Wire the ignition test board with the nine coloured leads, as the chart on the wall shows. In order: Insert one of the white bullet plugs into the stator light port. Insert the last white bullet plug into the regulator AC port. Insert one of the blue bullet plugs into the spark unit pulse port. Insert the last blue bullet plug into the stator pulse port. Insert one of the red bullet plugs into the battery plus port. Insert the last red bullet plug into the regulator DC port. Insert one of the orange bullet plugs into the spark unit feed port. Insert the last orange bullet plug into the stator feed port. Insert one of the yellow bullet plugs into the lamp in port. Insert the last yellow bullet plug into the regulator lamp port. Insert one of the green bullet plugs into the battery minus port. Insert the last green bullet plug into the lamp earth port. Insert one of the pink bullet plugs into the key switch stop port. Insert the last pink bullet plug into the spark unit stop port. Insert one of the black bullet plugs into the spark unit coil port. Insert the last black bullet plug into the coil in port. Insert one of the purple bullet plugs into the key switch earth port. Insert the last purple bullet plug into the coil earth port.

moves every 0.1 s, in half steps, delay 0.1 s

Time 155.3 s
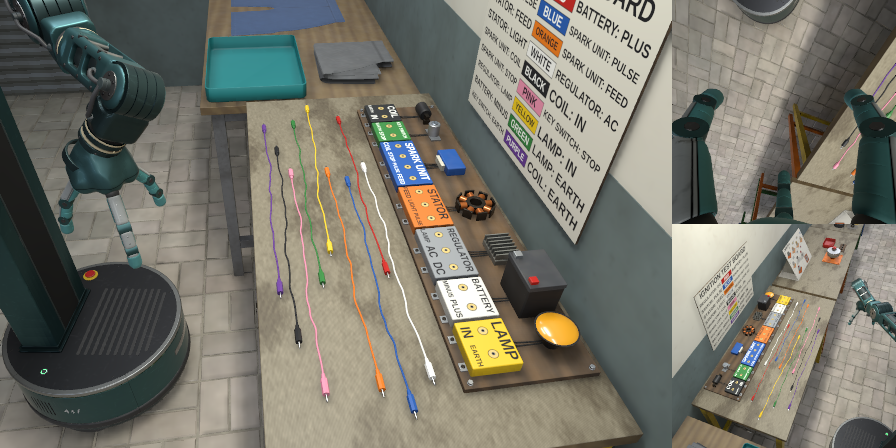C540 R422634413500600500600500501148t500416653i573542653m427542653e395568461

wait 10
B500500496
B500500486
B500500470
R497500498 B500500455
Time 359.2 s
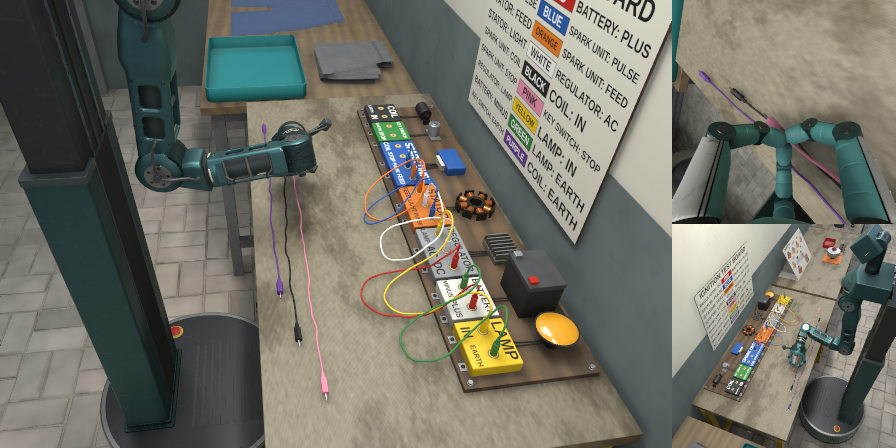C540 R480675520491583555514555418002t500494633i509505637m490506637e422642470

R513446510489486487500t500506496i485491487m515492488
R522440515486480480500m515491487
R528442520485476478500t500505497i487492489m513493489
R531448522482474478500
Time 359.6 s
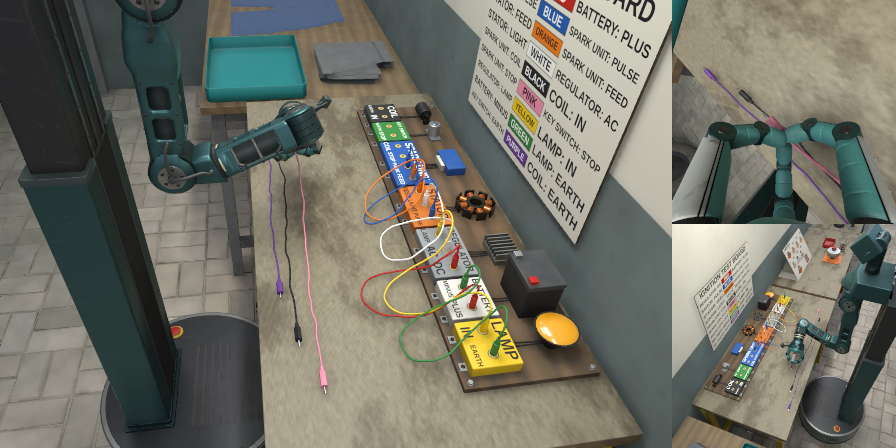C540 R484664523496589546531545416002t500494633i509505637m490506637e431643470

R534452524483476477500
R540456527483478474500
R542460531486480471500
R546462533488484468500
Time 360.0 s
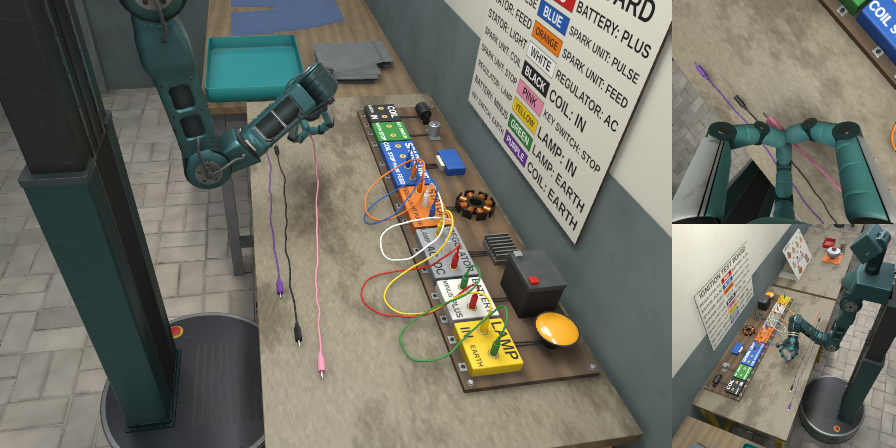C540 R492655528506594535551527418002t500494633i509505637m490506637e446642475

R546468533492488466500i486492488m514492489
R547474534493488464500i487492489m513493489
R547482534493486464500
R547488531490486465500
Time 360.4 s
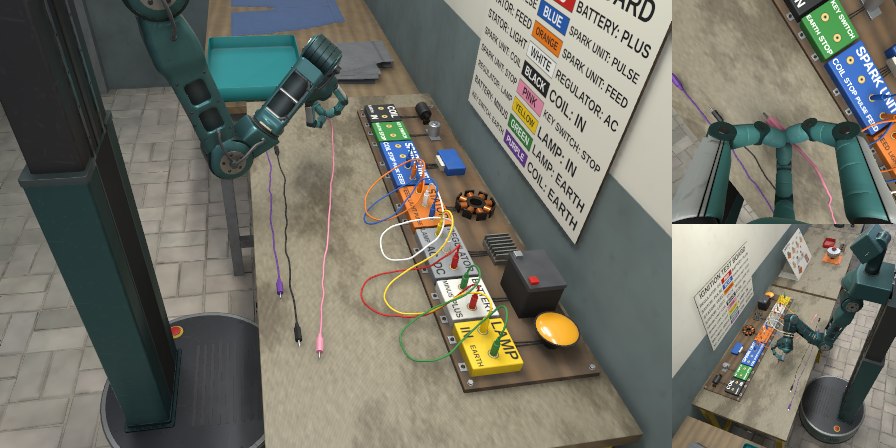C540 R503649535526591531563508423002t500494633i509505637m490506637e453640480

R543490529490486465500
R541490528489486466500
R541492528487486467500
R540492527485486466500
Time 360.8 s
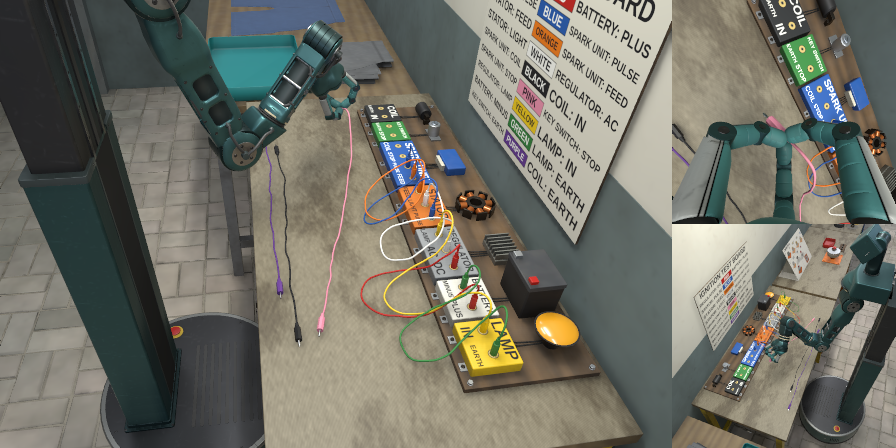C540 R512647540545585527570486430002t500494633i509505637m490506637e456638485

R538492526484484468500i486492488m514492489
R538492526483484469500t500507496i484491487m515491487
R538494526482484471500t500505497i486492489m513493489
R538496526479484472500
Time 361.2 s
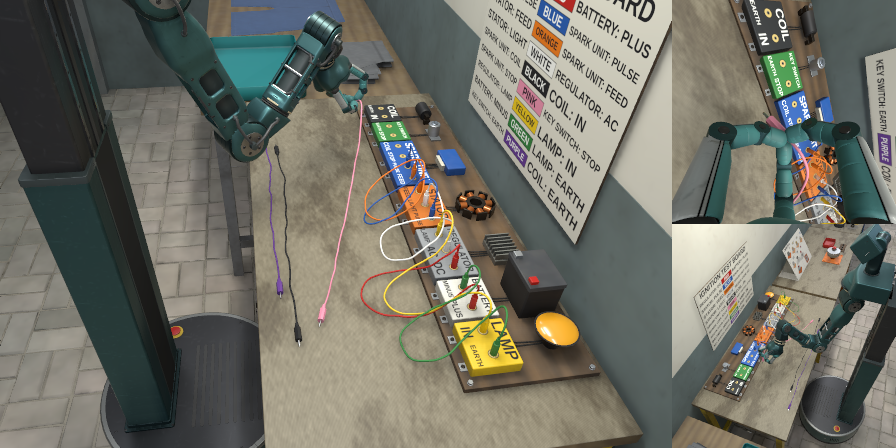C540 R521645546560577523571462441002t500494633i509505637m490506637e459637491

R538500526476484473500
R540502527474484476500
R539506525472482480500t500506497i485492488m514492489
R539508525470482483500t500507496i484491486m516491487
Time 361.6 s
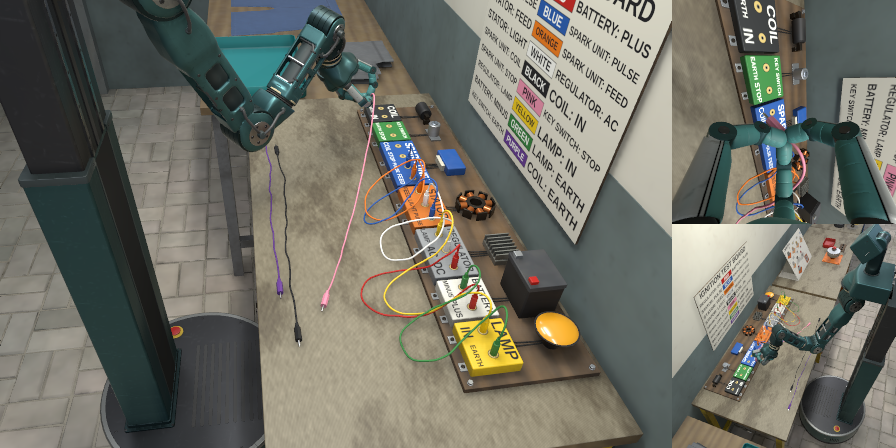C540 R529646551570569517569441458002t500494633i509505637m490506637e461634497

R539514525468480487500t500508495i482490485m517490485
R539518525469480489500t500509494i481489483m518490484
R535524523469478494500
R533530519469478498500m518489483
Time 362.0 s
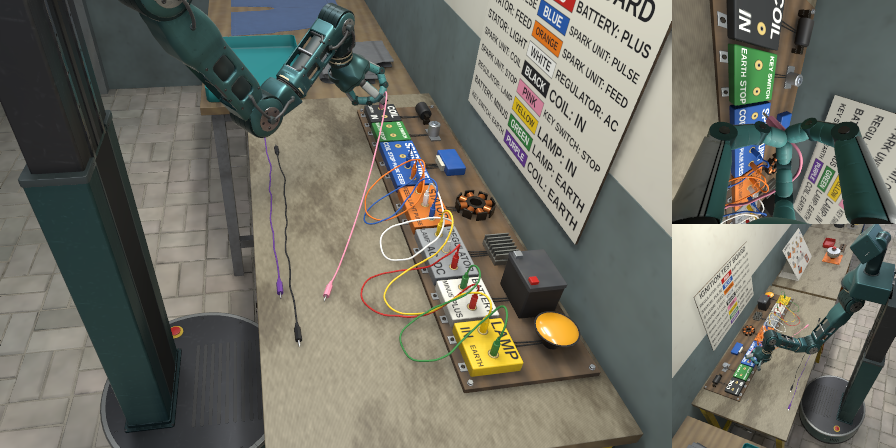C540 R537649556573567513568429483001t500495634i509505638m491505638e466629504

R532536516470478499500
R531544515473478499500
R528550511480480495500
R523554508490488490500
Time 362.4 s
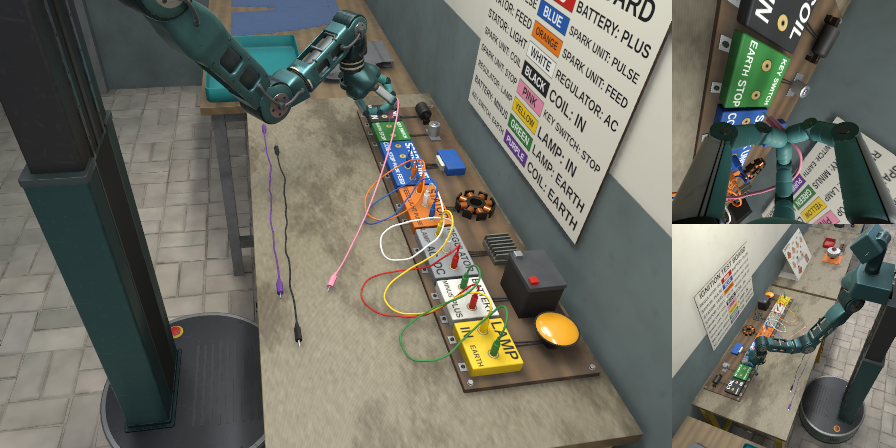C540 R544658559572568511568427507001t500495634i509505638m491505638e470625508

R514546503497494489500
R504524500
hold
hold
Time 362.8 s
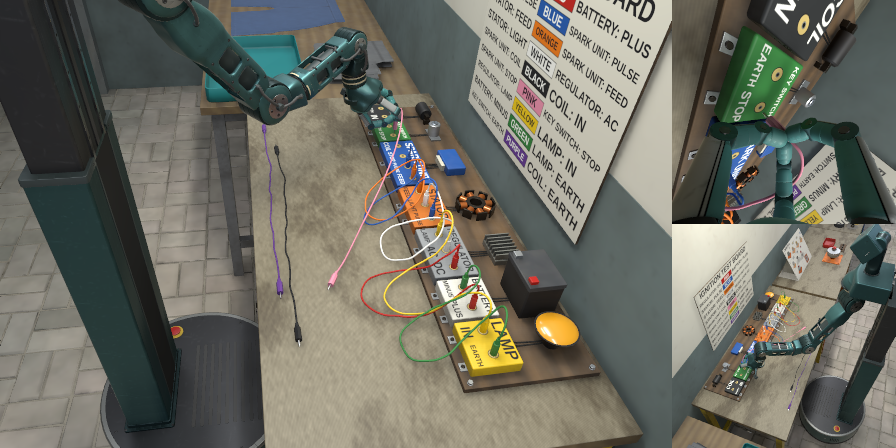C540 R546664559575565512564424510001t500495634i509505638m491505638e469626508

hold
hold
R499502502501500498500
R496504502502500497500
R496506502
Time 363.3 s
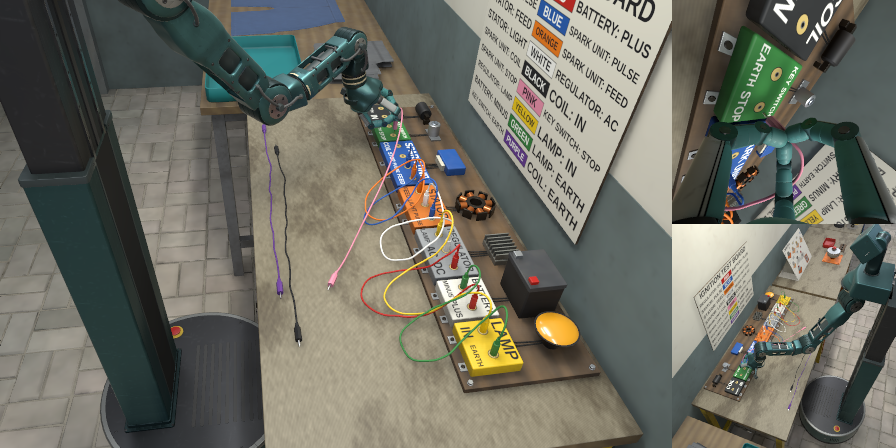C540 R546664560576564512563423510001t500495634i509505638m491505638e468626507

R499508502
R500508500
R500510500
R498512499
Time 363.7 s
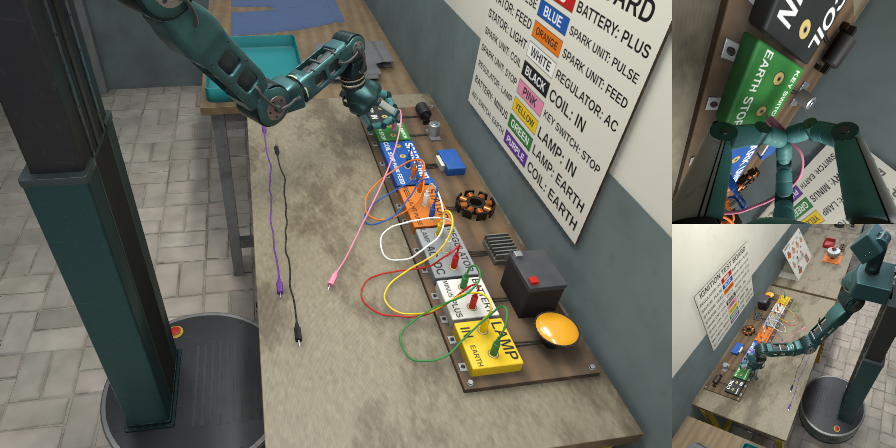C540 R545666560576563512563423509001t500495634i509505638m491505638e467627507

R498512499499500502500
R498514499
R501516498
hold
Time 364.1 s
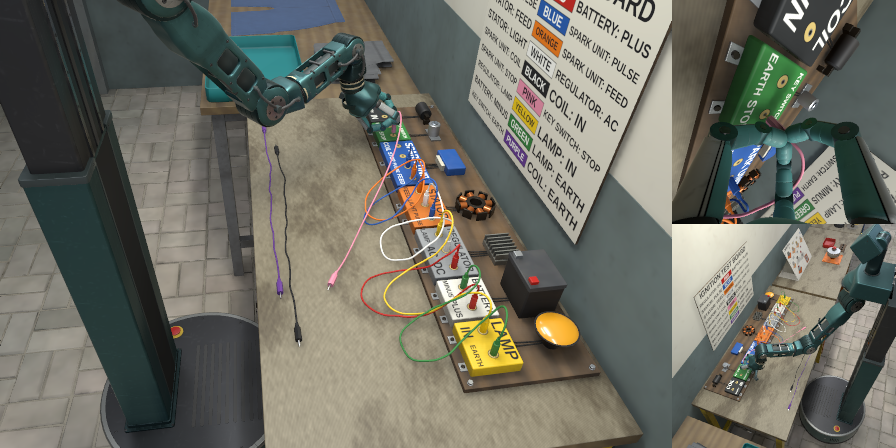C540 R545668560576564512563423509001t500495634i509505638m491505638e467627507

hold
R498508499
hold
hold
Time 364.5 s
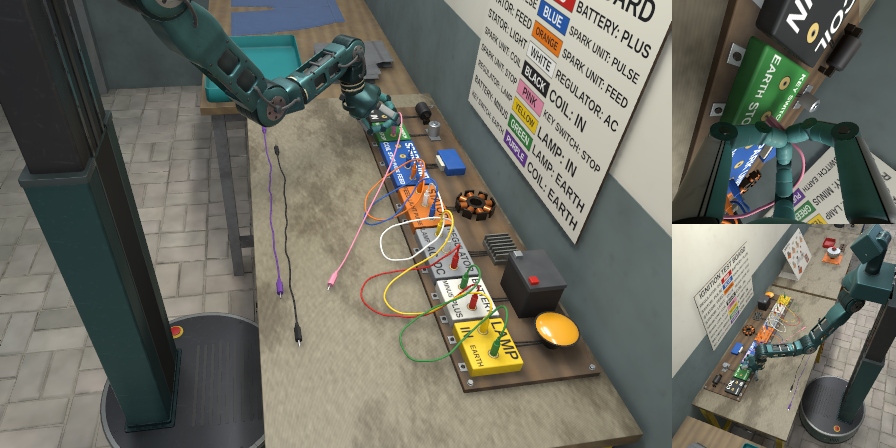C540 R545668560576563512563423509001t500495634i509505638m491505638e467627507

R499512497498500503500
R499516497
R498522496498500503500
R496526495497500505500
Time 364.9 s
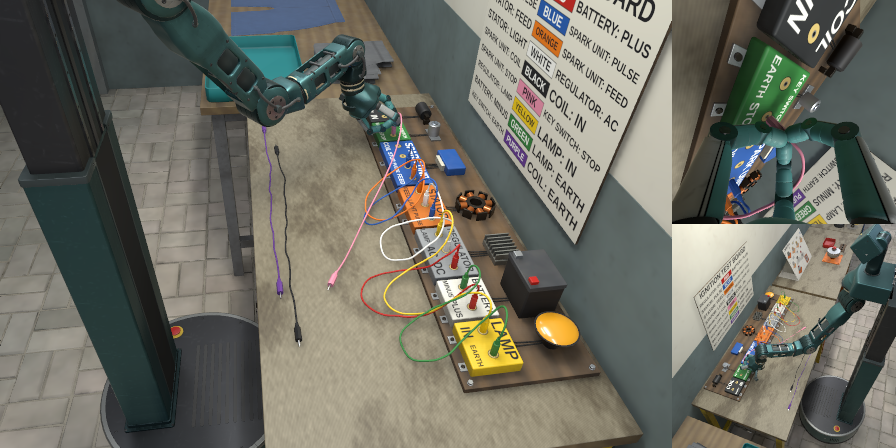C540 R545668560576564512563423509001t500495633i509505638m491505638e468627507

R496526495
R499520497
R501510498500500500500
R503502499501500498500
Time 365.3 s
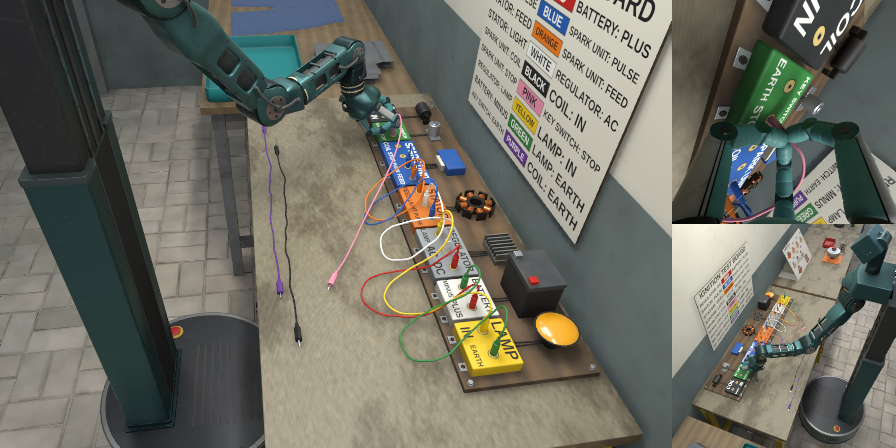C540 R545669560575565512564424510001t500495633i509505638m491505638e468627507

R503500499
hold
hold
hold
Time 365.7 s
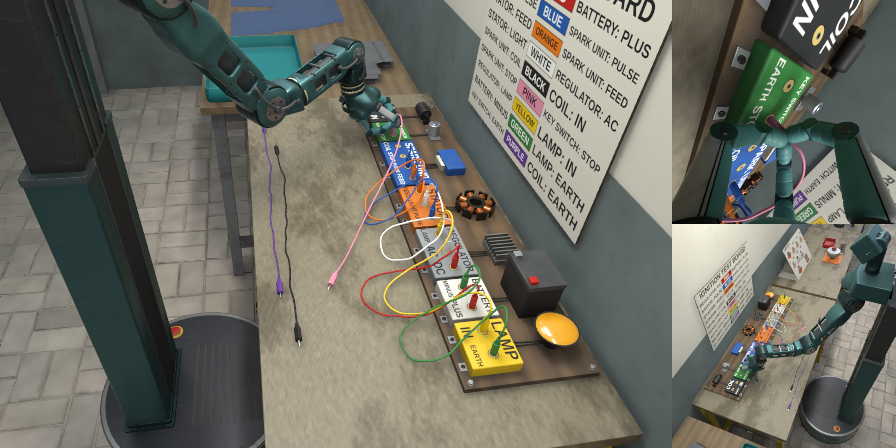C540 R545669560576564512563423509001t500495634i509505638m491505638e467627507

Rt500503497i487492488m513493488
Rt500493501i499499495m501499495
Rt500486503i507504498m493504498
Rt500486503i509505499m492505499
Rt500488504i509505501m491505501
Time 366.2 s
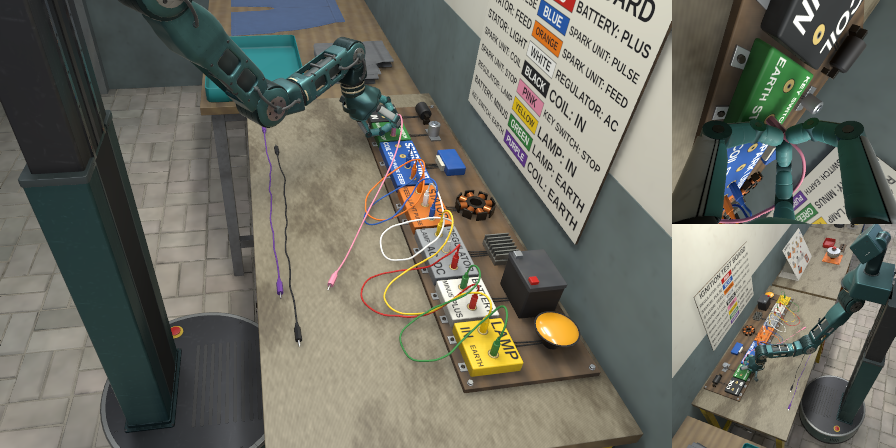C540 R545669560576564512563423509015t500484635i513508636m486508635e467627507

Rt500495501i504503501m496502501
hold
R496500500t500497501
R478484494498498499500t500497502
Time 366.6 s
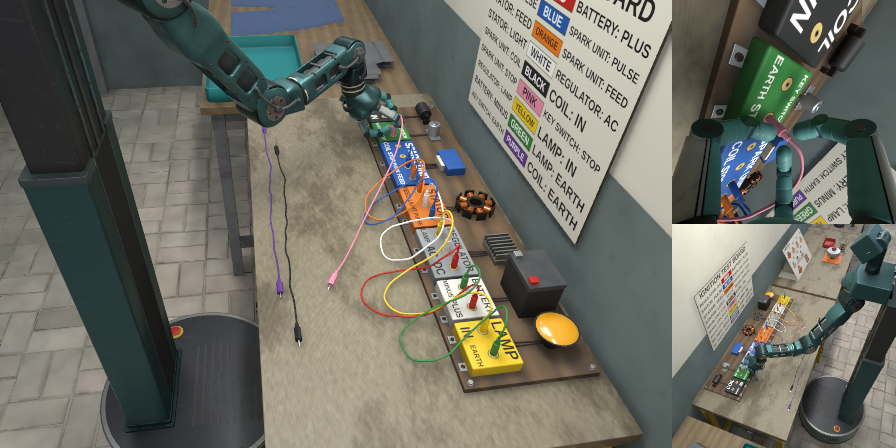C540 R545669560576564512563423509024t500481635i518510636m482510636e467627507

R460466486497496501500t500497502
R453448473498492496500t500500501
R455440458498488492500t500501500
R462440441497482485500t500502499
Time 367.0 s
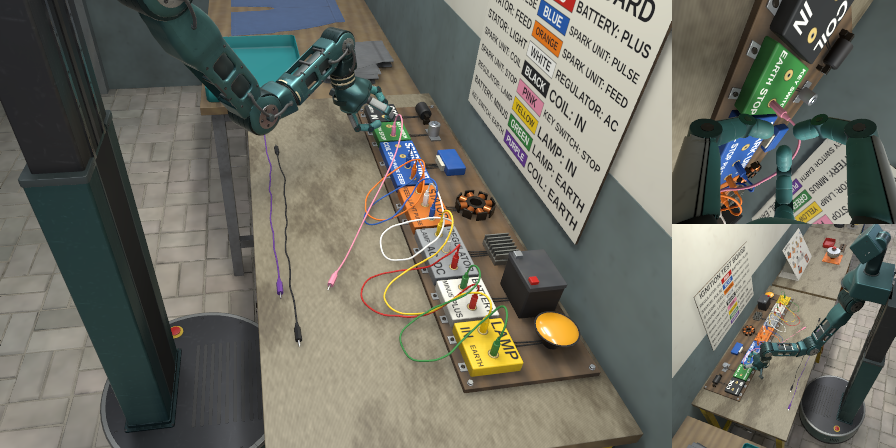C540 R536660555577562516561422514025t500479637i518510636m482510636e461632502

R472446429498478480500
R479458416493474475500
R481470408488474477500
R479482407481474480500
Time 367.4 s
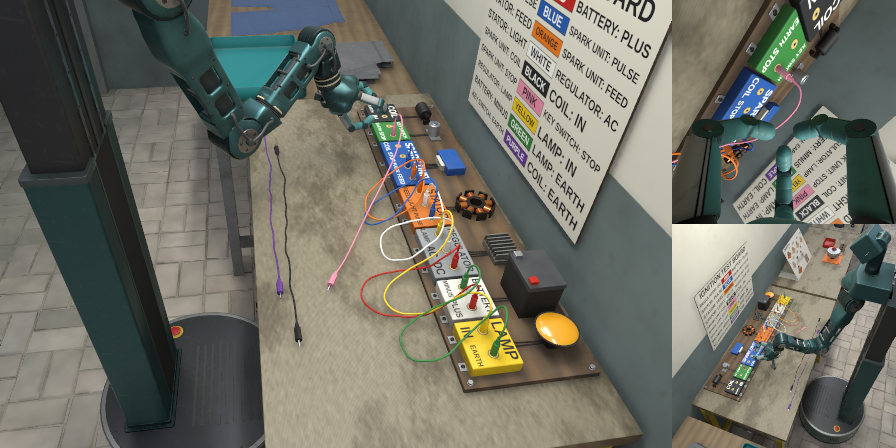C540 R531650539581552527545415527024t500480636i518510636m482510636e452639488

R478492409477474484500
R480500415472476489500
R482504423468480491500
R485504429467482493500
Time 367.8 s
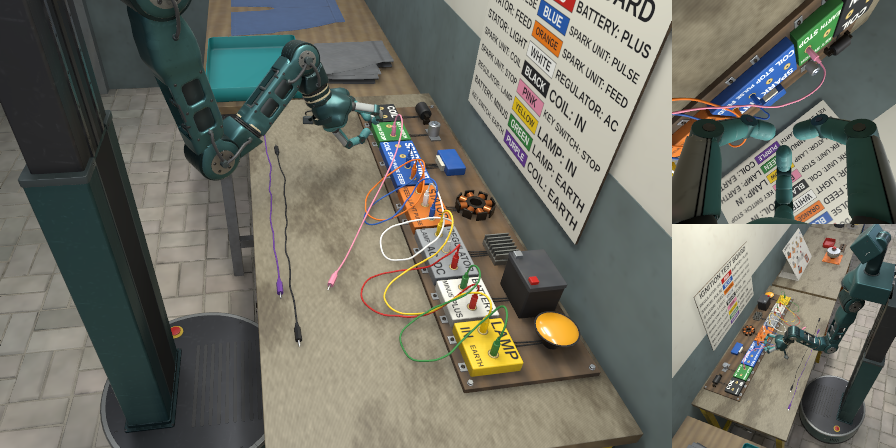C540 R527650521580550532531419550024t500480636i518510636m482510636e443642478

R485504434466482495500
R487504437465482496500
R486504439464484498500
R487504442465486501500
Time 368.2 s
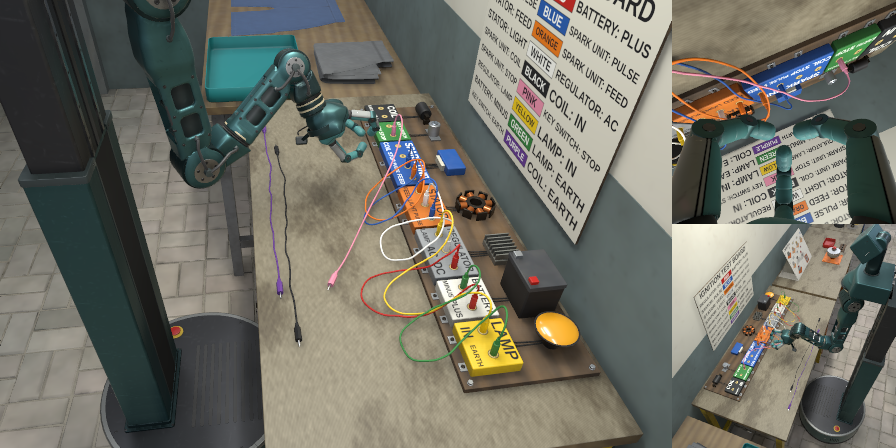C540 R524650508577556530521433571024t500480636i518510636m482510636e437643473

R487504446464486503500
R489504450464486503500
R488502452463486504500
R489502455465488505500
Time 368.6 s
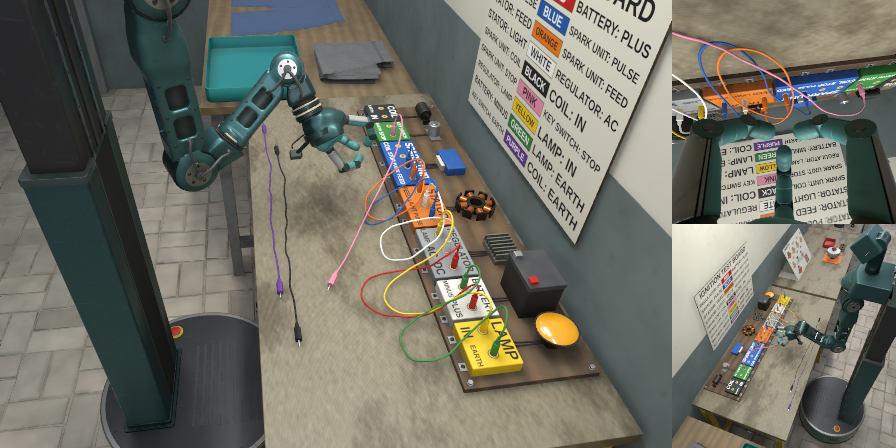C540 R521651497573564522514454588024t500480636i518510636m482510636e434643471

R490502457464490507500
R492502458463490509500
R493502459464490511500
R493502459465492512500
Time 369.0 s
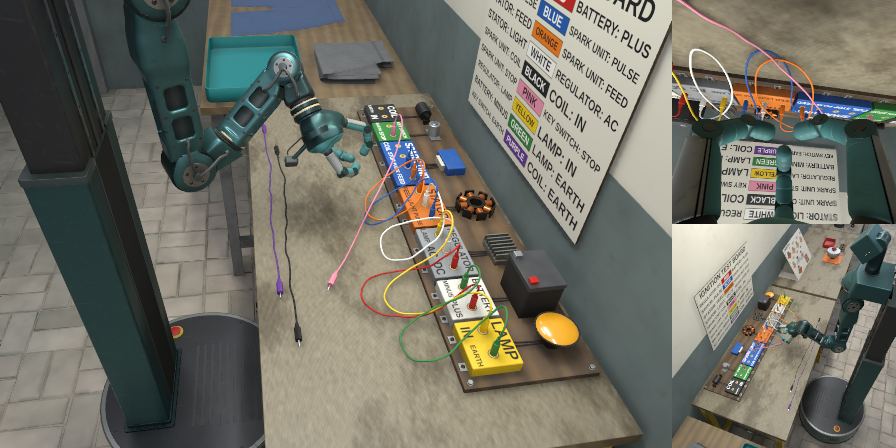C540 R519652488568573511508478597024t500480636i518510636m482510636e435643471

R492500461465494512500
R491500460464494514500
R492502458465494517500
R493502457466498520500
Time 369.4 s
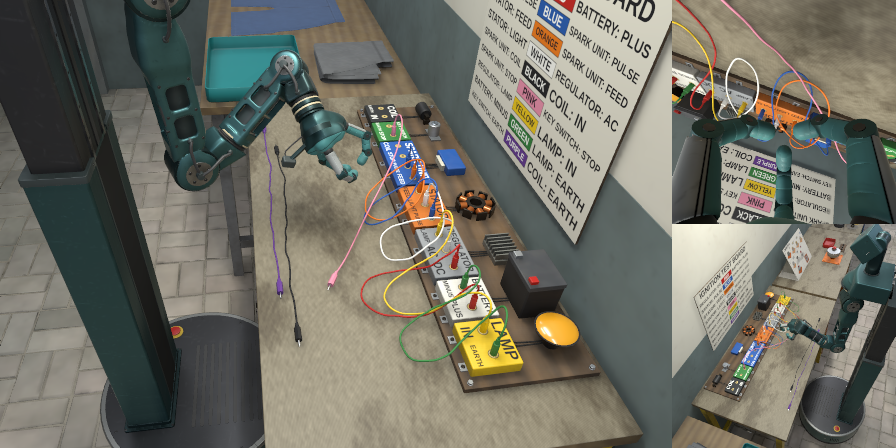C540 R517652479559580495505503600024t500480636i518510636m482510636e436643472

R491502456468500521500
R491504456469502522500
R490506453472502525500
R489508450472506528500
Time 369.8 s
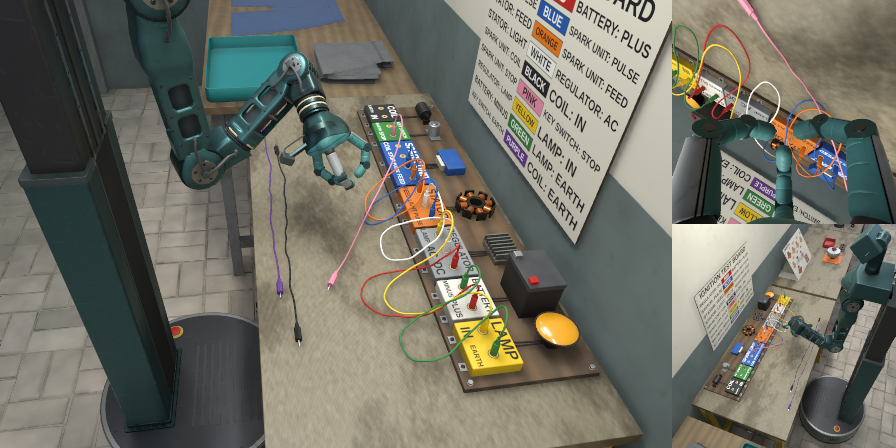C540 R515653469546586476502525597024t500480636i518510636m482510636e439643474

R488508449472508528500
R487512446475510527500
R486518444477514528500
R485526441481518529500
